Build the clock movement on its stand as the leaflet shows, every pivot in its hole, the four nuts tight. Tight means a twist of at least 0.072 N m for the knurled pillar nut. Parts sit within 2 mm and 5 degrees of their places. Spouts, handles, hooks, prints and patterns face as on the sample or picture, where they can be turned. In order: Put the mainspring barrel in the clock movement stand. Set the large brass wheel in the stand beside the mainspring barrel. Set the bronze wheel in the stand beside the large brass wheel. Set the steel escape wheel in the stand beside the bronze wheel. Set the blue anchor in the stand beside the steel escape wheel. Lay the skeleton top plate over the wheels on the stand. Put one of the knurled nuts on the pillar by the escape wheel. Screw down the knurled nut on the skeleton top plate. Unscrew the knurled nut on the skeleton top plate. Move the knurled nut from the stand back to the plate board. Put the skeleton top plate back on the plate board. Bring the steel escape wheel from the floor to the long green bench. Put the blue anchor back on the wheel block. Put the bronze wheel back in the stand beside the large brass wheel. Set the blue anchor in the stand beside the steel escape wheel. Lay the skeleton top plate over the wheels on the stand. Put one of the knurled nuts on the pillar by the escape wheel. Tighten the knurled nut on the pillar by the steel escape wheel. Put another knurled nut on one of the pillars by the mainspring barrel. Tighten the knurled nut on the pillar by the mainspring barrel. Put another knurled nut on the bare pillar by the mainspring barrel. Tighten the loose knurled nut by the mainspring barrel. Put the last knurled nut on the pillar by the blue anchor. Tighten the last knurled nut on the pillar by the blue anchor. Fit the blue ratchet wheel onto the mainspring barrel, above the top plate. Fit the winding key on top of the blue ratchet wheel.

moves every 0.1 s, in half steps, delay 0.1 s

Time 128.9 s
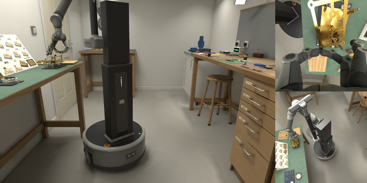C517 R336530641499600500400499495000t500485657i530601673m500507658r470601673e396383653

Rt500505501
R500500500500514500500t500496500m500509500
R499500501500552500500t500492499m500512499
R499500501499588499500m500511500
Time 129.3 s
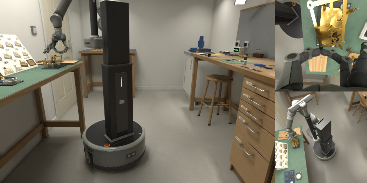C517 R336530641500600500400500505002t500485658i530624657m500511660r470624657e396383652

R501502501499600499500
R501502501500602500500
R501502501500602500500
R501502501500602500500
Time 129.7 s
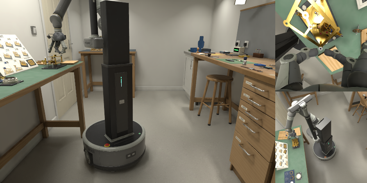C517 R336531642500600500431500573017t500479657i530624657m500519660r470624657e396383648

R501506501500600500500
R500508500500600500500
R501510499500602500500
R501510499500602500500
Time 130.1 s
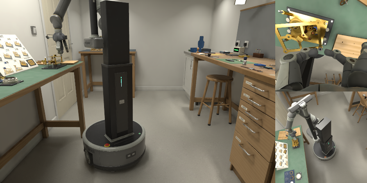C517 R336532642500600500503500600017t500479657i530624657m500520660r470625657e395384643

R503510500500602500500
R503506500500600500500
R501504499500600500500
R501502499500588500500
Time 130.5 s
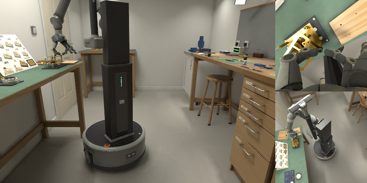C517 R336534642500600499573500568017t500479657i530624657m500520660r470625657e394385637

R500500500501550499500
hold
R501500501501500501500
hold
